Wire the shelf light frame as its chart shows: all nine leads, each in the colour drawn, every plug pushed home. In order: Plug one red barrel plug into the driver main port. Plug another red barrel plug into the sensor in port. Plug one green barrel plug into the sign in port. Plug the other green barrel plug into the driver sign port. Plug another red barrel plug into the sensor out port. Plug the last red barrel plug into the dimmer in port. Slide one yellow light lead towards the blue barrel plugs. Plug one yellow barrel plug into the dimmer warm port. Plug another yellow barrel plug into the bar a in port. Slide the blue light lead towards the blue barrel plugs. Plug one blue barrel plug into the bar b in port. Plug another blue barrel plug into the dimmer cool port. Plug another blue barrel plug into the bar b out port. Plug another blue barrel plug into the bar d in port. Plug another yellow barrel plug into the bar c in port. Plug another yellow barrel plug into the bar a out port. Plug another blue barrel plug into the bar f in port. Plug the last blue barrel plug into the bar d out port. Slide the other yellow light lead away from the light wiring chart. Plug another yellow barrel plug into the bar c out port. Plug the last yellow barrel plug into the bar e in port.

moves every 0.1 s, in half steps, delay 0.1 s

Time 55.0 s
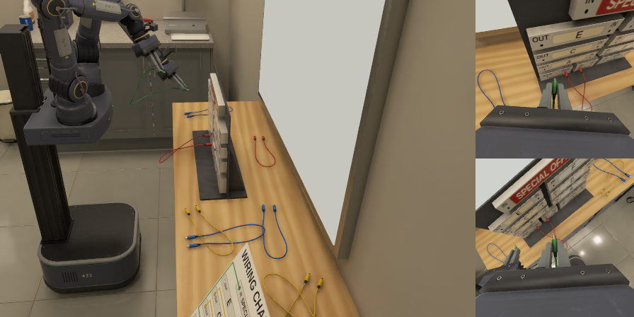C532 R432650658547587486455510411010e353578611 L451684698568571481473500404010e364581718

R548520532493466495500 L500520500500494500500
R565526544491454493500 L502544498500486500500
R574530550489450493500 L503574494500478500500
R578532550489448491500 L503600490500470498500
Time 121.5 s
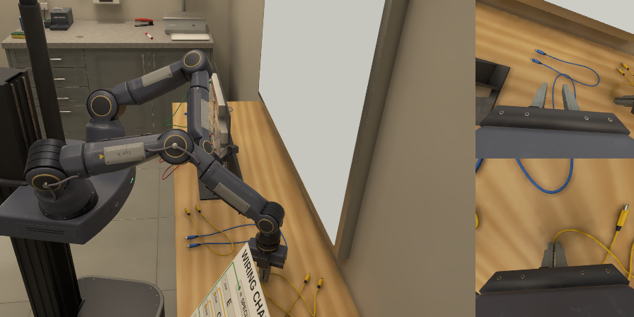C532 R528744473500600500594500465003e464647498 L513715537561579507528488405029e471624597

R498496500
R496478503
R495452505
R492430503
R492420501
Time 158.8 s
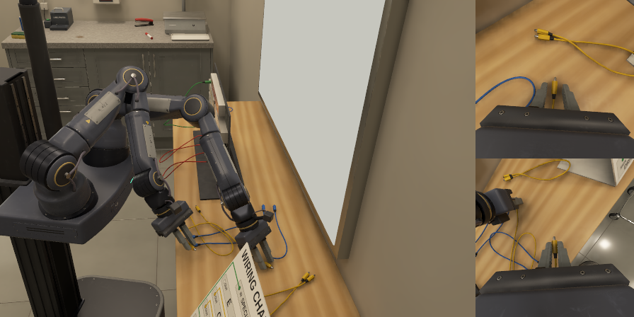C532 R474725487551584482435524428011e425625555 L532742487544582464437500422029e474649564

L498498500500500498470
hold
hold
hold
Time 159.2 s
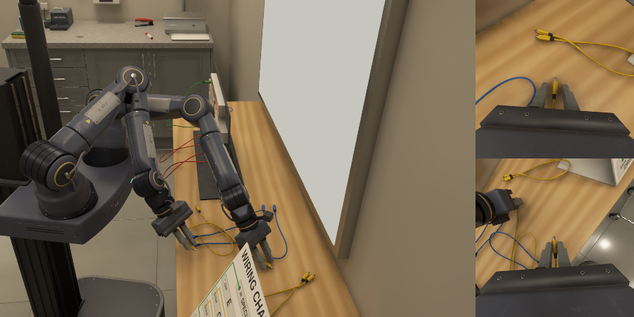C532 R474725487551584482435524428011e425626555 L532742487545582464437500422023e474649563

hold
hold
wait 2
R503494504500502500500 L498474500
R507488505500504500500 L498450500
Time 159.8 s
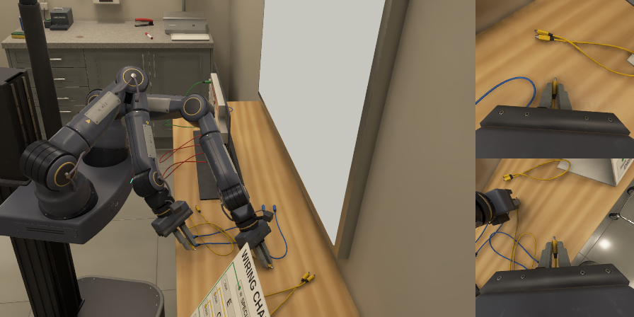C532 R474725487551584482435524428011e425626555 L532742487545582464437500422010e474649563

R512482510500506500500 L496430501
R514478512500508498500 L496424501
R516470514500508498500 L498418500
R516462516500508500500 L499420504
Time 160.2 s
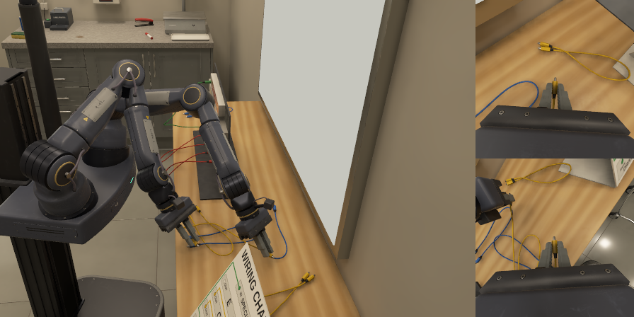C532 R477722489551584480432524431011e423619553 L532729487545582464437501422010e473640567

R514454514500506500500e477426455 L500422516500494502500
R510446513500504498500e472422447 L503424532500486502500e487442522
R506442511e470420436 L505428564500470502500
R503442508e468418422 L504430594500458502500
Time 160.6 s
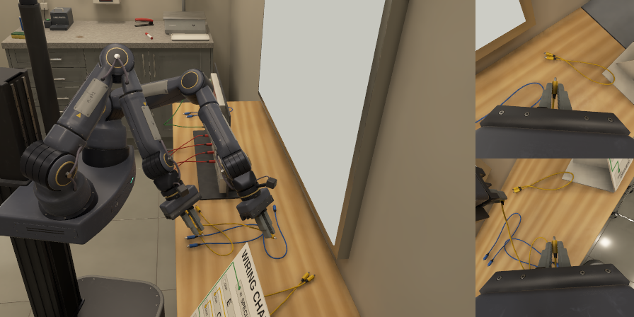C532 R480713492550584478429525434011e417604544 L533713490546582467441500419010e472630572

R501440506498498500500e468418404 L493434616500454500500
R497442505498496500500 L473442619499456496500
R494442503500494498500 L446446613499464490500
R492446501500494498500 L423454596500476484500
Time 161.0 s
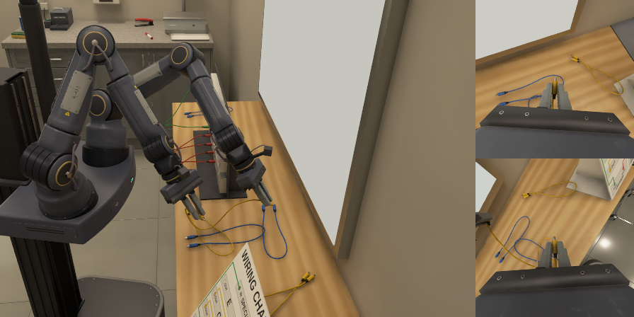C532 R480700494551583478430524433011e410586523 L531699513555581482469499405010e463610581

R492450501500494500500 L405458585501486480500
R492458499500494500500 L396464576503492479500e431436536
R494466499498494500500 L393468568503496479500
R494472503 L399470559503500479500
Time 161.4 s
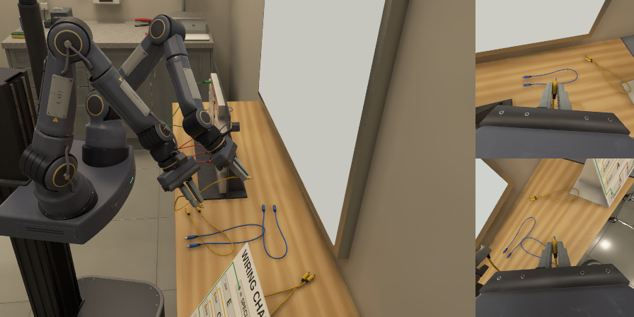C532 R479690493552583480433525430011e403577500 L512689531567573489481503402010e447592589

R496480503500498500500 L423478543502502484500
R496488501 L449486526501500490500
R498494498 L475494512501500496500
hold
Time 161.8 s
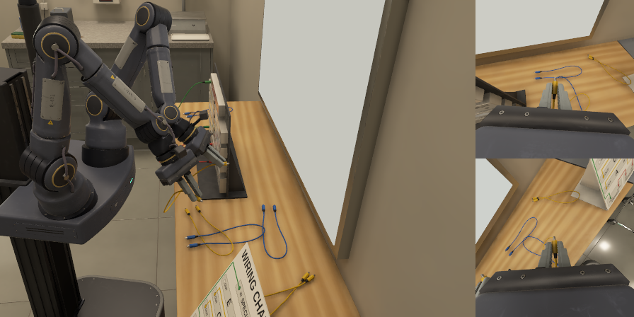C532 R478685494552583481435524428011e400576493 L495685541576565490482506402010e438586594

hold
hold
hold
hold
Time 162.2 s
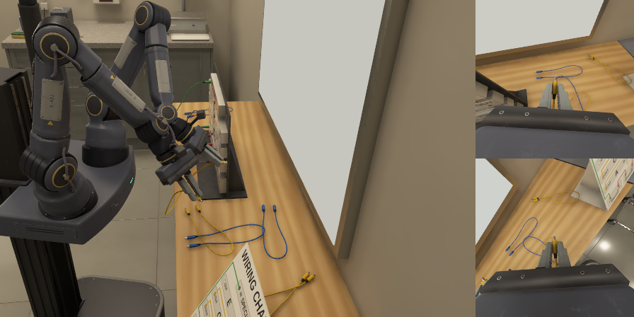C532 R478685494552583481435524428011e399576493 L494684541576564490482507402010e437586594

hold
hold
hold
hold
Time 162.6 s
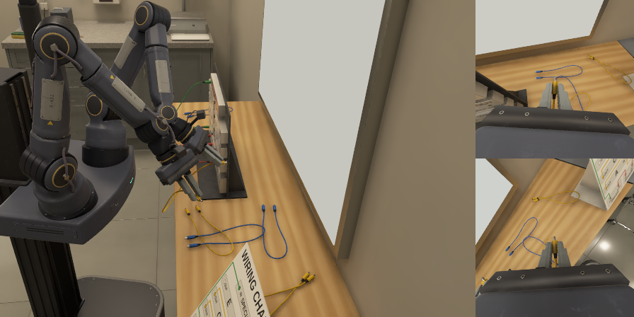C532 R478685494552583481435524428011e399576493 L494685541576564490482507402010e437586594

B496505500
B490512500
B484521500
B478529500
